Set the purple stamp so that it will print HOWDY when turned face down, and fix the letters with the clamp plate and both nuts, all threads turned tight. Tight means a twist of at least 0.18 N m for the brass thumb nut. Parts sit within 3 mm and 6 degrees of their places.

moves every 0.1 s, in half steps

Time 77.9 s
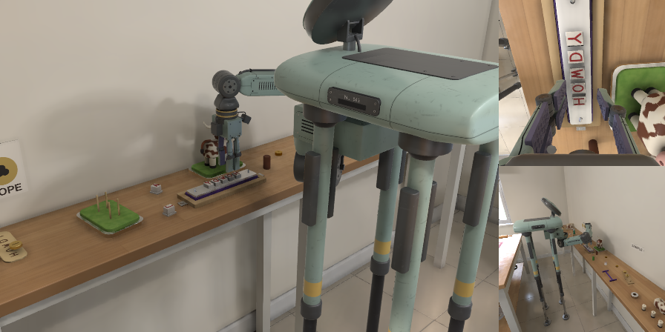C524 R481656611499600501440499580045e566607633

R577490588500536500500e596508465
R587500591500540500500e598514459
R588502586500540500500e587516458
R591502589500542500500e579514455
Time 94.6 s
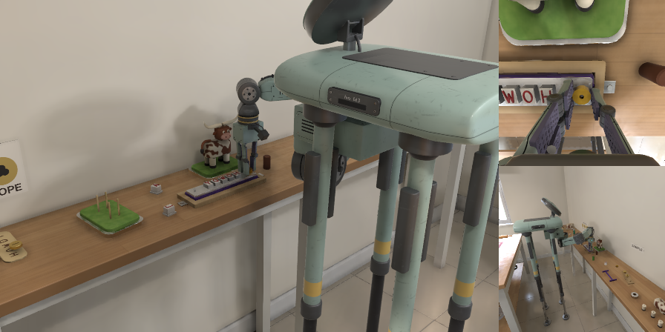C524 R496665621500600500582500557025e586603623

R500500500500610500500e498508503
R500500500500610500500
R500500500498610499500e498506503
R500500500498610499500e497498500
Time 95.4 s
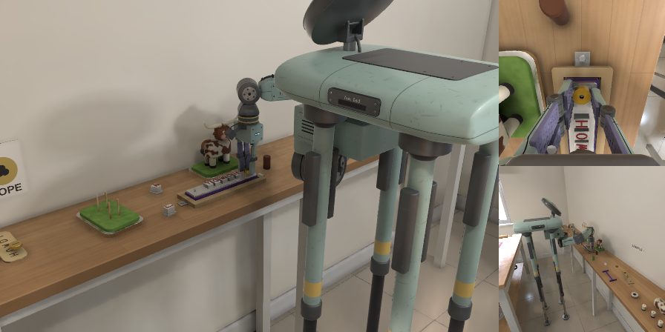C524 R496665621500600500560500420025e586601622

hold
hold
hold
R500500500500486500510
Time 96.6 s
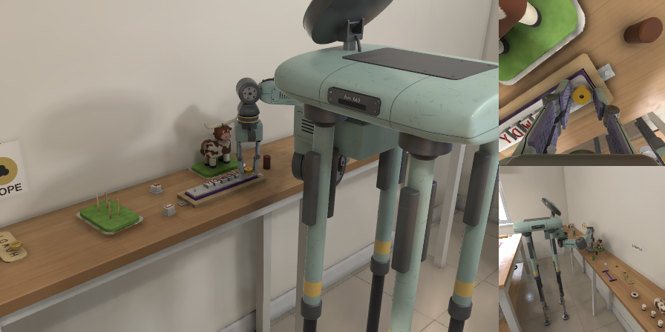C524 R496665621500600500597500523033e585617628

R498500499500390500500e496512505
R500500500500390500500e500498500
R500500500500392500500e502502501
R500500500500390500500e501494498
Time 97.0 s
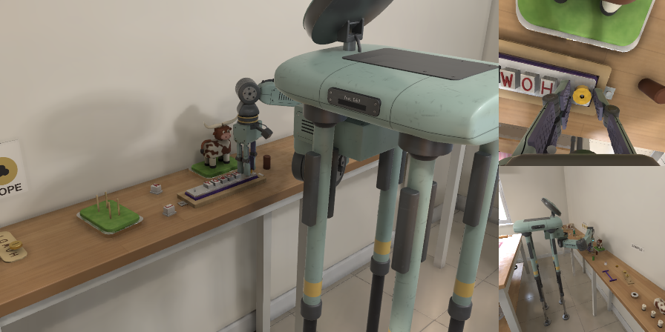C524 R495665621500600499550500587033e584619629

R500500500502390501500e500504500
R500500500500390500500e502502501
R500500500500392500500e500498500
R500500500500390500500e499504502
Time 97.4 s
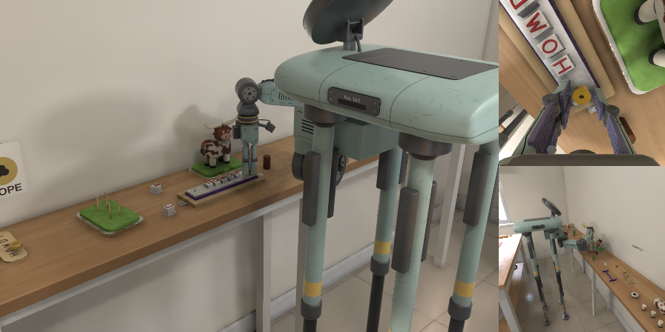C524 R495665621500600500471500596033e584619629

R500500500500392500500e501494498
R500500500500404500500e503498500
R500500500500422500489
R500500500500464500500
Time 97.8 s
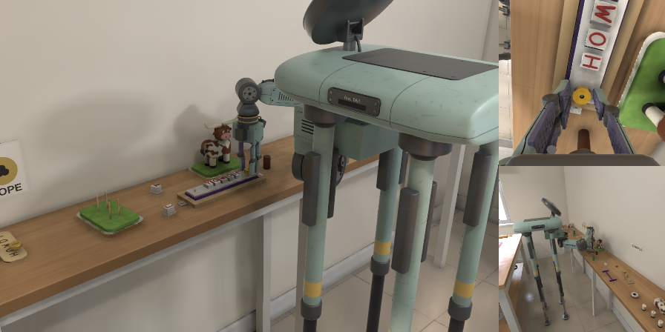C524 R495665621500600500415500553033e584620629

R500500500500514500500
R500500500500560500500e506474492
R500500500500590500500
R500500500500608500500e508456486
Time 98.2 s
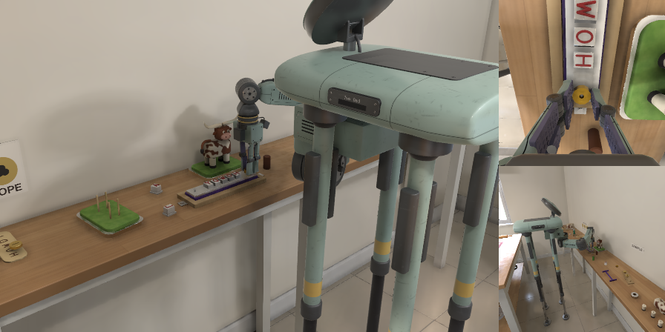C524 R496665621500600500439500579025e585616628

R500500500500610500495
R500500500500608500500e505454484
R500500500500608500500
R500500500500610500500e502454481
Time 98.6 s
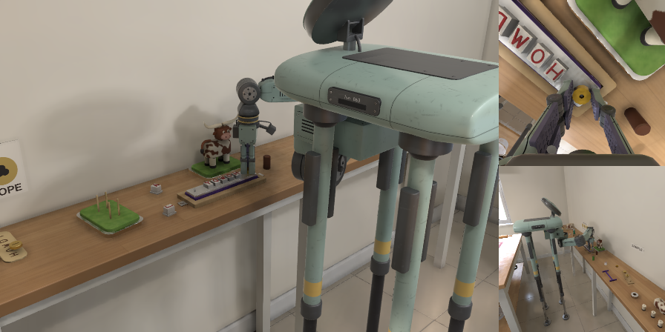C524 R496665621500600500517500599025e586607625

R500500500500608500500e500476490
R500500500500610500500e496488495
R500500500500608500500e497500500
R500500500500608500500e497500500
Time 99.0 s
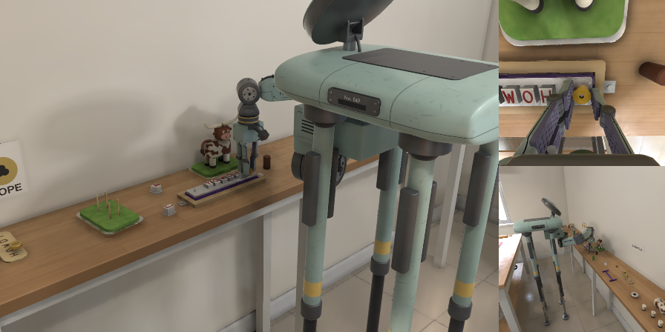C524 R496665621500600500583500556025e586603623

R500500500498608499500e496502502
R500500500498608499500e497498500
R500500500500610500500e497502500
R500500500501610498500e497498500
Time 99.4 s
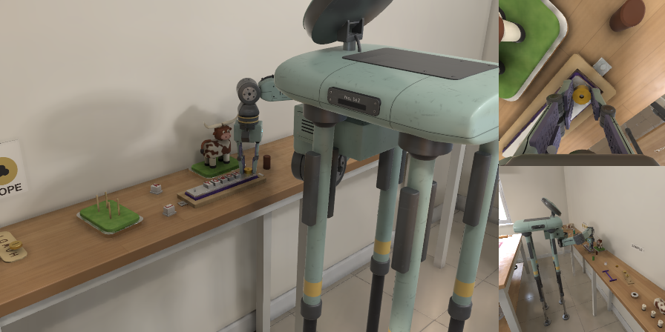C524 R496665621500600500598500478025e586603623

R500500500501608498500e498502503
R500500500500598500500e496504502
R500500500500580500500
R500500500500550500500
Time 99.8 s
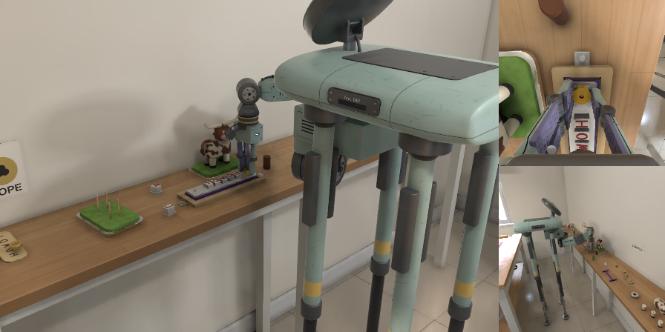C524 R496665621500600500560500420025e586603623

hold
hold
hold
R500500500500486500510
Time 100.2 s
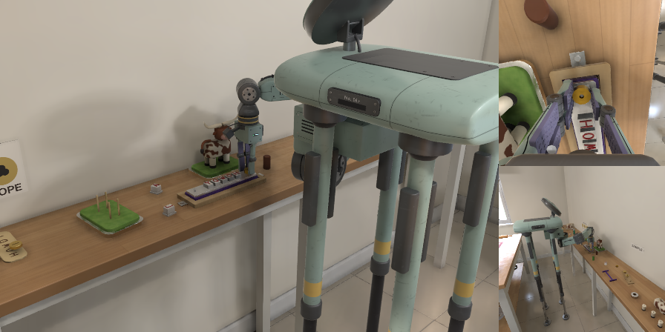C524 R496665621500600500553500415025e586602623

R500500500500468500508
R500500500500436500500
R500500500500408500500e498540516
R500500500500394500500
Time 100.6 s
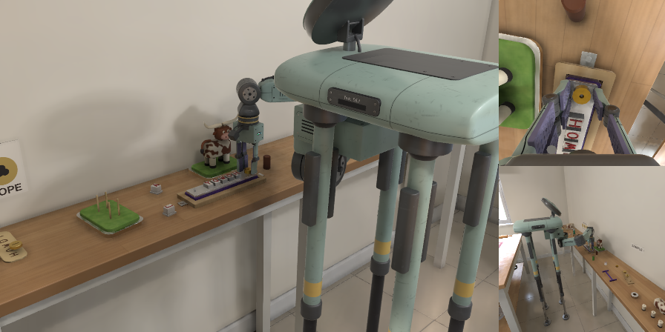C524 R496665621500600500584500446033e586608625

R499500502500392500500
R500500500500390500500e492542514
R500502500500390500500
R500500500501392498500e490536513
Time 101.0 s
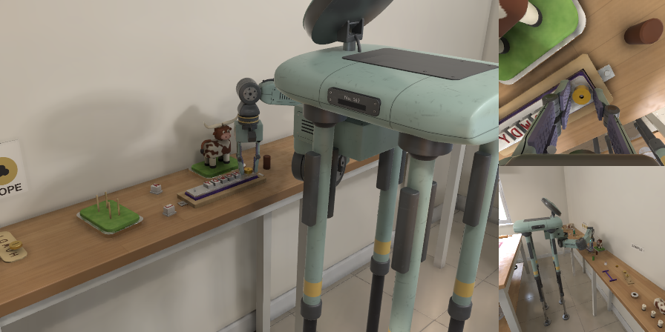C524 R496665621499600500597501525033e585618628

R500500500501392498500e495504504
R500500500500390500500e500498500
R500500500500392500500e501494498
R500500500500390500500e501494498
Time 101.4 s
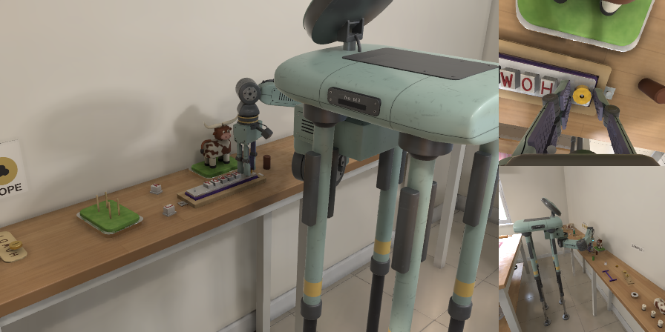C524 R495665621500600500550500587033e584619629

R500500500500390500500e500510503
R500500500500392500500e503498500
R500502500500388500500e500498500
R500500500500388500500e501494498
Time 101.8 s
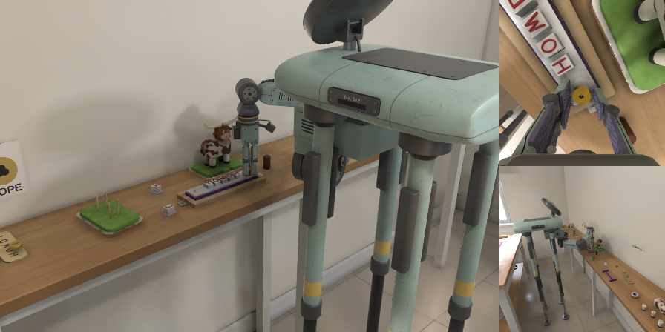C524 R496665621500600500471500596033e584619629

R498500499500392500500e503496500
R500500500500402500500
R500500500500422500489e502504501
R500500500500464500500
